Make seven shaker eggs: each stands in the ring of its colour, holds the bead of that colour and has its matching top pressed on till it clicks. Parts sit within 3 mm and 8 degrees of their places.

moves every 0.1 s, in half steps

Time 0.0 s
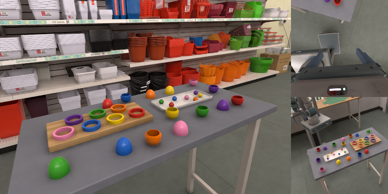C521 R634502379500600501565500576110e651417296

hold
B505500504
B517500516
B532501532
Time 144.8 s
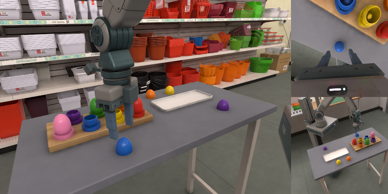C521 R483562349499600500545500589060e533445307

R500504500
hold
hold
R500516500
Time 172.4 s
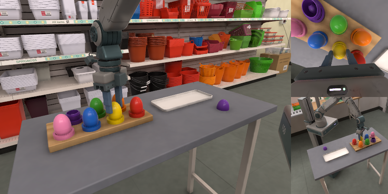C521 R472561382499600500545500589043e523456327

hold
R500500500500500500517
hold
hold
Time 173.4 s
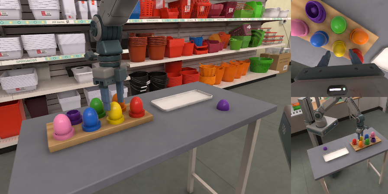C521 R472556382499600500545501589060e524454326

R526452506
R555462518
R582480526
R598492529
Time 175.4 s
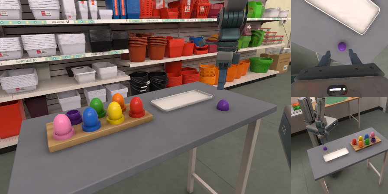C521 R570555410498600501545500589060e563429351

R533550508
R514542503500500498500
R504526502
R498512500
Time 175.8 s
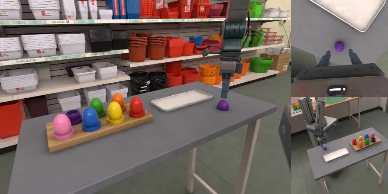C521 R573562411499600500545500589060e563433359

hold
R500500500
hold
R500502500
R500518500
R500534500
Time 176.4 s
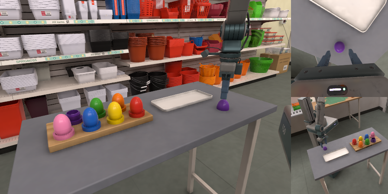C521 R573564411499600501545500589060e562434361

R500544500
R500542500
R500532500
R500520500
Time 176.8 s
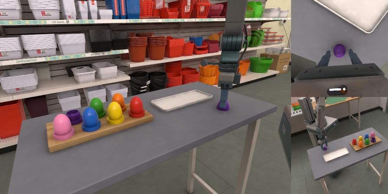C521 R573572411499600500545500589060e562438367

R500510500
hold
R500500500
hold
R500500500500500500479
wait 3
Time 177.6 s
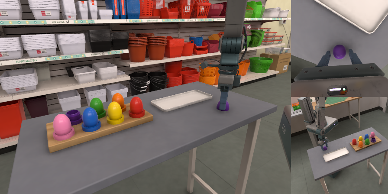C521 R573574411499600501545500589060e562439368

hold
hold
hold
hold
R500496500e494500496
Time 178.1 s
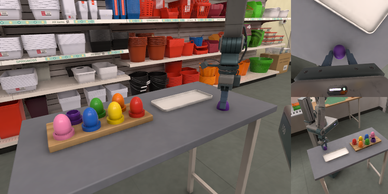C521 R573574411499600501545500589042e562439368

R500482500e493492485
R498464500e498482470
R496432500e506466446
R492408499e511456429
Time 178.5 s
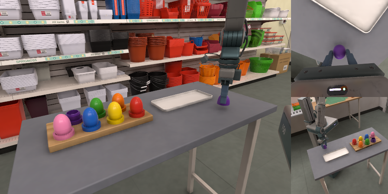C521 R573566411499600501545500589042e561435362

R476402496e514454423
R461414491e511464429
R441442488e498480444
R423470484e481496458
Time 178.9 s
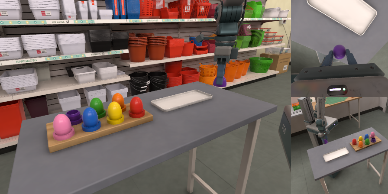C521 R565548409499600501545500589042e563427347

R405490481
R395498478
R389500476
R389502476
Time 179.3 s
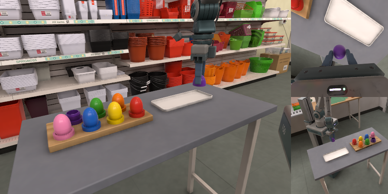C521 R543547405500600500545500589042e556429340

R389502478
R391500478
R391500476e454526475
R391500476e452528474
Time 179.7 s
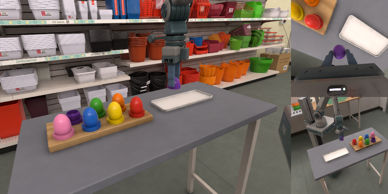C521 R523547400500600500545500589042e546434335

R391500478e453532479
R391500478e455534483
R391500478e455536485
R391500476e457538487
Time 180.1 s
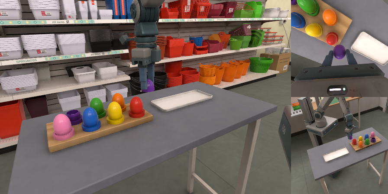C521 R497547395500600500545500589042e536442331

R391502476e457542491
R391500476e456548493
R391500478e456552495
R391500476
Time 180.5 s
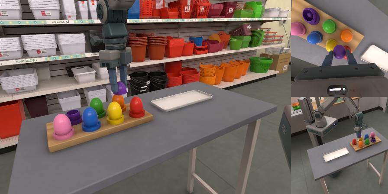C521 R474547390500600500545500589042e527452330

R391500476
R391502478
R393506478
R399512481
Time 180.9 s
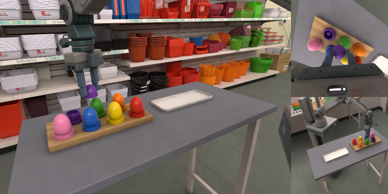C521 R450547385500600500545500589042e517467332

R419524484
R443534488
R468532494
R488524497
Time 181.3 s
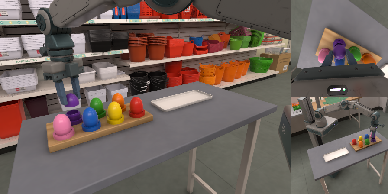C521 R437553382500600500545500589042e512481337

R498512502
R500504502500500502500
hold
hold
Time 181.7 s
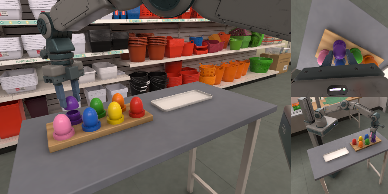C521 R437554382499600500545501589043e512482338

R500512500500500500490
R500522500
R500526500
R500520500
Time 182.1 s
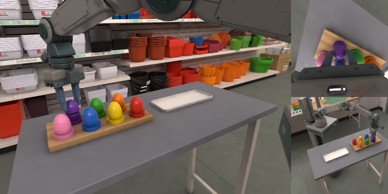C521 R437558382499600500545501589043e512483338

R500514500
R500512500
R500512500
R502516500
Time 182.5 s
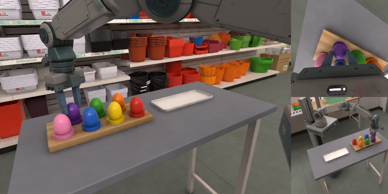C521 R437560382499600500545501589043e511484338

R500522500
R500528500
R502530500
hold
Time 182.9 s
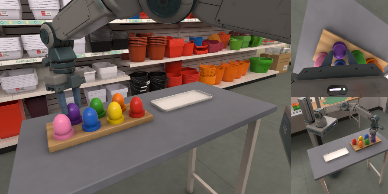C521 R437561382498600500545501589043e511484338

hold
R500504500
R500484500
R500478500
